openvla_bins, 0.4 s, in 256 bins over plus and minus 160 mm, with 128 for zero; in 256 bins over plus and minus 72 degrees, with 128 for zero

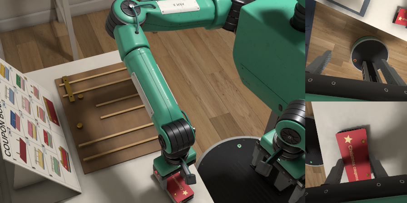R 59 223 1171, 0 66 75, -85 40 -35, 57. L 282 179 945, 0 66 75, -55 -63 56, 110. Base. Camera 1059, 0 -66 -75

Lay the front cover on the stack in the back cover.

128 128 128 128 128 128 166 128 128 128 128 128 128 255 128 128 128
